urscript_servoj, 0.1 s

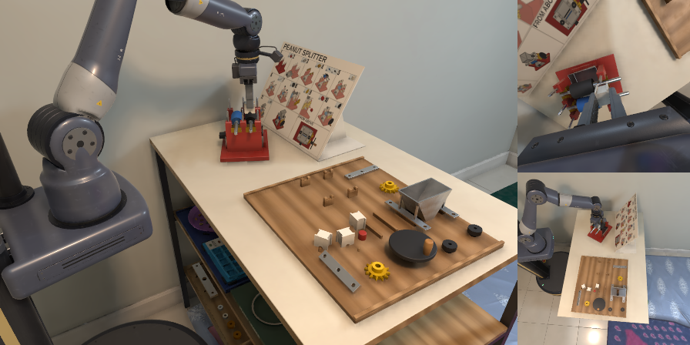R joints -7 42 70 0 68 46, 579 64 1020, 0 0 -100, -63 -77 0, 22. Torso joints 550. Base. Camera -93 -790 1423, 54 67 -51, 76 -65 -3
servoj([-0.1228, 0.7291, 1.2218, -0.0021, 1.1862, 0.8083])
rq_move(204)
set_torso([0.550])
set_base([0.000, 0.000, 0.0000])

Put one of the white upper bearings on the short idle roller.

servoj([-0.1210, 0.7589, 1.2426, -0.0021, 1.1341, 0.8067])
rq_move(254)
set_base([0.000, 0.000, -0.0001])
